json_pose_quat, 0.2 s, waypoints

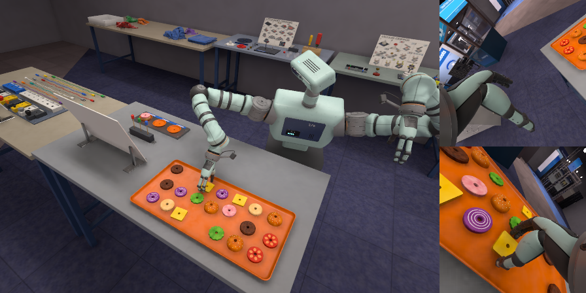R 531 -360 20, 1 0 -100, 97 -25 1, 56, tips 13 5 105, 18 73 105, 3 73 106. L 483 242 331, 0 0 -100, -100 0 0, 81, tips 13 10 103, 18 -89 104, 3 -90 105. Base. Camera 1221 -133 782, -77 -20 -61, -28 96 4
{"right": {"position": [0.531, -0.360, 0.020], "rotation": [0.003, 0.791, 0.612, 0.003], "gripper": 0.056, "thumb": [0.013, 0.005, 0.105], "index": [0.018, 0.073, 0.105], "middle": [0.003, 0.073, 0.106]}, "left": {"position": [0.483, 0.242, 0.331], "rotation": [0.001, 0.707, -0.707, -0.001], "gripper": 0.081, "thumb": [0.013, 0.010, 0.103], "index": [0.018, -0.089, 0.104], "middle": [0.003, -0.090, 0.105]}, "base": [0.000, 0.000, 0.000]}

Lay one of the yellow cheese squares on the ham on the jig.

{"right": {"position": [0.531, -0.360, 0.014], "gripper": 0.043, "thumb": [0.013, 0.014, 0.105], "index": [0.018, 0.069, 0.105], "middle": [0.003, 0.068, 0.105]}}
